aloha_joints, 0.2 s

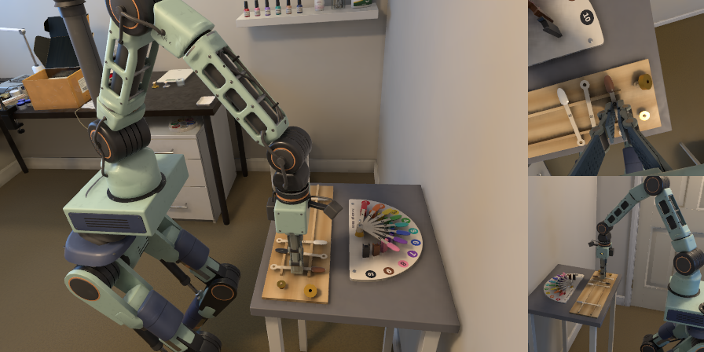R joints 28 30 10 112 -8 39 -13, 457 -152 34, 0 0 -100, 0 -100 0, 7. Torso joints 294. Base. Camera 549 -745 648, -20 82 -54, 98 17 -10
[0.482, 0.522, 0.171, 1.946, -0.136, 0.688, -0.226, 0.05, 0.294, 0.000, 0.000, 0.000]

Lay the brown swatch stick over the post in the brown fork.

[0.485, 0.503, 0.174, 1.941, -0.131, 0.711, -0.231, 0.00, 0.294, 0.000, 0.000, 0.000]
